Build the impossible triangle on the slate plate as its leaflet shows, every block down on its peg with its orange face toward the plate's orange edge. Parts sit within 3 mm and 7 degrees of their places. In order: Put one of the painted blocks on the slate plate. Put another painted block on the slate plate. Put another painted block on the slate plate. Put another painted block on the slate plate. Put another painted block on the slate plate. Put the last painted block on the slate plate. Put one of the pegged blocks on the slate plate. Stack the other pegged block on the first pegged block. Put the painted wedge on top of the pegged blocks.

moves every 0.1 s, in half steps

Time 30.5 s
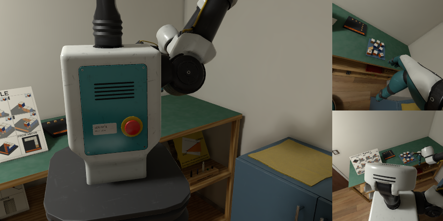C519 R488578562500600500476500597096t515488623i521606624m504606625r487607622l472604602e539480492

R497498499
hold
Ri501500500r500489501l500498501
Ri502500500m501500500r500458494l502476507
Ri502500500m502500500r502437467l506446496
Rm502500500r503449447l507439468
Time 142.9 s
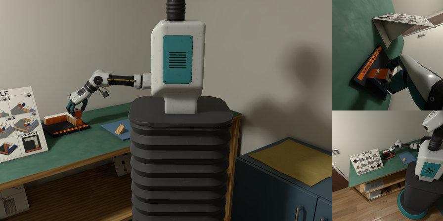C519 R383636649471589534423500436031t515523624i524569626m507569626r490543556l478541551e493590636

R501506497
R501508497
R501508497
R499506498
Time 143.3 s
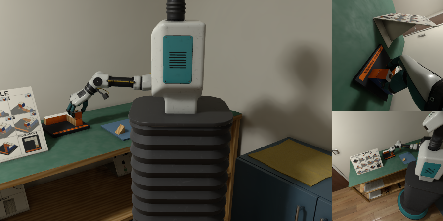C519 R383638649471589535423500436031t515523624i524569626m507569626r490543556l478541551e493591634

R501502497
R501500497
R501500497
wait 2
Rt501509499i499495499m500495499
Rt500501500i500500501m500499500
Rt500498500i500502500m500502500
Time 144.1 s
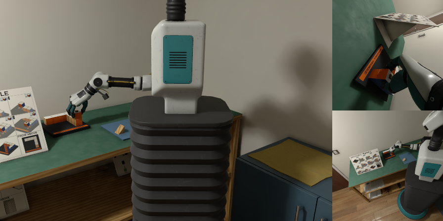C519 R383638649471589535423500436033t514522625i524570626m507570626r490543556l478541551e493591634

Rt500496500i500504500m500504500
Rt501493500i500509499m500509500r500499502l500499501
Rm500508499r500496503l501497503
Rt501497499i500504499m500504499r500499505l501498505
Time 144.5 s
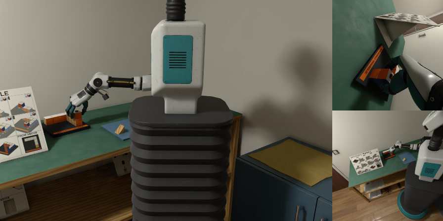C519 R383639649471589535423500436048t515515625i524578626m507578625r490541558l478539553e493591634

Rt500500499r500499504l501499503
R501488497t500501500r500501505l500500502
R501472497r500499505l500501503
R503452497499498498500
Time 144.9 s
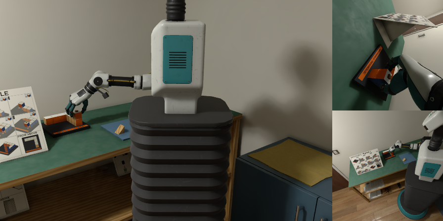C519 R383636649471589535423500436047t515516624i524578625m507578625r490540564l478539557e493590635

R506432493498494496500r500500502l500500503
R518436481497480493500r500500501
R535462467494462487500
R552492459493450484500
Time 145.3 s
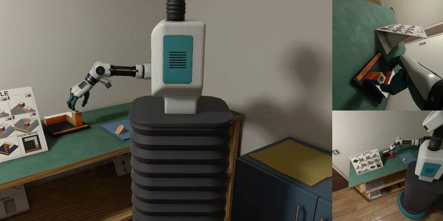C519 R388627645471592528435503424047t515516624i524578625m507578625r490540566l478539559e495580643

R559506460492444482500
R565510464492442482500
R567510468492442482500
R572512470492442482500
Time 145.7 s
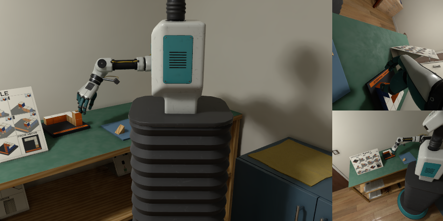C519 R400629638474596513468504405047t515516624i524578625m507578625r490540566l478539559e496570649

R574514473494442481500
R578516478494442483500
R581514479496440482500
R581516481498440481500
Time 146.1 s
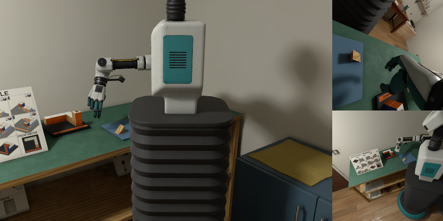C519 R416632633483598502507503400047t515516624i524578625m507578625r490540566l478539559e496568650

R581516479501440482500
R581516481503442481500
R581518481503442483500
R576518483503446483500
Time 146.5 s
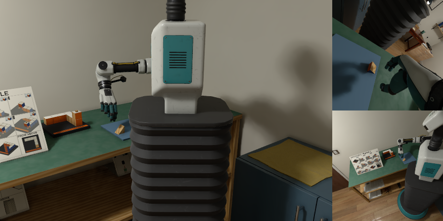C519 R431636630493600499545502411047t515516624i524578625m507578625r490540566l478539559e497572648

R566518486502452486500
R548512489504466489500
R532508492501478493500
R517504494502488495500
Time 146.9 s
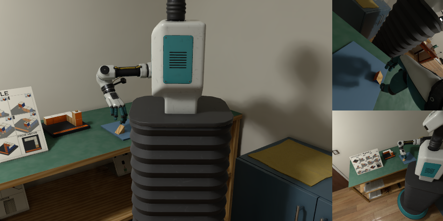C519 R440639629500600499563500422047t515516624i524578625m507578625r490540566l478539559e499576646

R509502496501494497500
hold
hold
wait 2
R499510498
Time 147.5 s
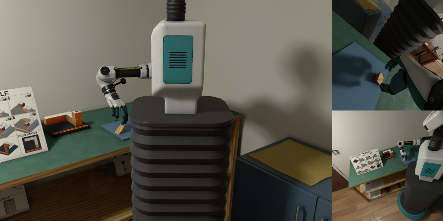C519 R441639629500600500564500423047t515516624i524578625m507578625r490540566l478539559e499577645

R500524500
R499538498
R499540498
R501538497500498500500
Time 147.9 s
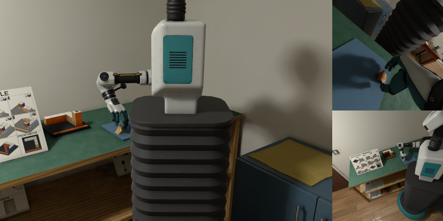C519 R441647629501600500564499423047t515516624i524578625m507578625r490540566l478539559e499584640

R501532497
R501524497
R499516498
hold
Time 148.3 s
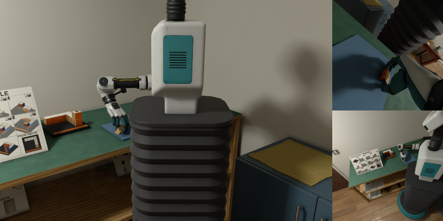C519 R441651629501600500565499424047t515516624i524578625m507578625r490540566l478539559e499589636

hold
hold
Rt500506500i500495500m500494500
Rt500512500i500489500m500488500
Rt500512500i500489500m500488500
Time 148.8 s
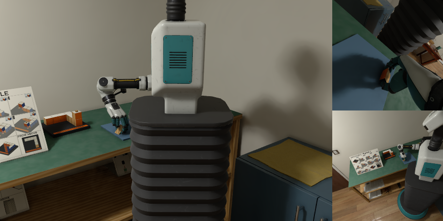C519 R441652629500600500565500424033t515523625i524571625m507571625r490540566l478539559e499590636

Rt500510500i500489500m499490500
Rt501505499i499500500m499499499
Rt501513496i499498498m499497497r500500497l501501498
R499496498t502519495i498496498m500495497
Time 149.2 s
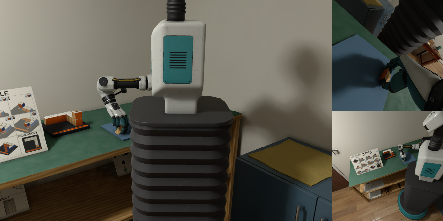C519 R441652629500600500565500424032t515524624i524571625m506571625r490540564l479540558e499590636

R499482498500502500500t502516495i499494498m500493497r500500497l501501497
R496466500500504500500t501516496i499490498m500490497r500500497
R479452503500518500500l500500498
R460450509500534500500r500500497l500500498
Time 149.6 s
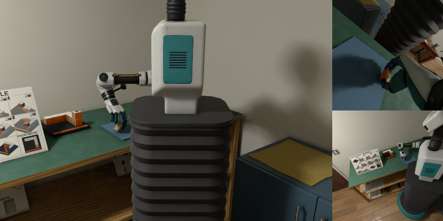C519 R439645629500600500559500419031t515524624i524570625m507570625r490540561l479540555e499585639

R439450516500548500500
R429456519500556500500t501517496r500500497l500501498
R425458518501560502500
R425458518501562502500
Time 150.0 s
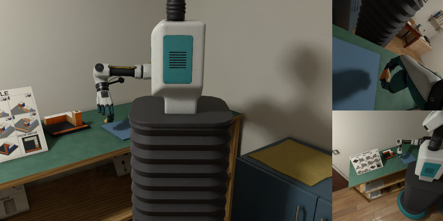C519 R425637633500600500525500403031t515524624i524570625m507570625r491540558l479541553e493580643

R426456520499562503500r499501498l500501498
R426458520498562501500
R425460523501562502500
R423462524501562502500r500502499
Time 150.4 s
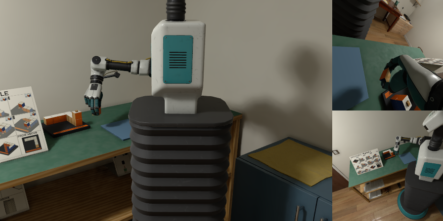C519 R411630638500600500483500401031t515524624i524570625m507570625r490541556l478542551e489576645

R424466526501562502500
R422470526500562500500
R421476529501562502500
R420484532501560502500
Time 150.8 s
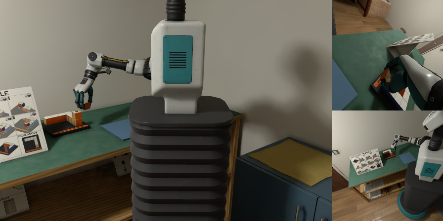C519 R395625644500600499444499417031t515524624i524570625m507570625r490543556l478542551e483578643

R430492529501552502500
R441500524501544502500
R462502517501530502500
R478500510503518501500
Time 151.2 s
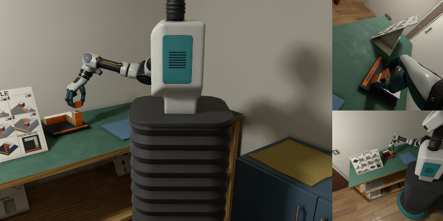C519 R385625648499600499424499435031t515524624i524570625m507570625r490543556l478542551e476581639

R493498503
R497498499503502501500
R499498498500502500500
hold
